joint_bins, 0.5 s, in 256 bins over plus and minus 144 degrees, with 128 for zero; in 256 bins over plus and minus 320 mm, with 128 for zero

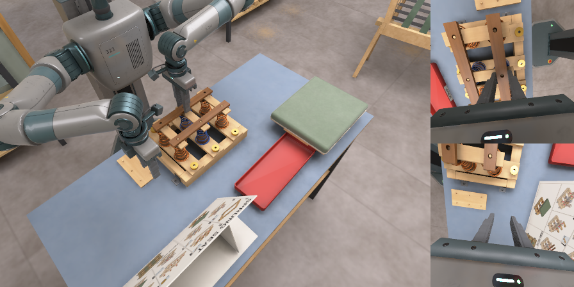R joints 113 39 -96 87 -73 99 -42, 645 -259 1062, 0 0 -100, 100 0 0, 44. L joints 117 17 -96 107 115 -85 -3, 497 -2 1034, 0 0 -100, -100 0 0, 29. Torso joints 610. Base. Camera 1087 -395 1771, -42 39 -82, 70 71 -2

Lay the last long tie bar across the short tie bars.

128 128 128 128 128 128 128 88 128 128 128 128 128 128 128 89 128 128 128 128
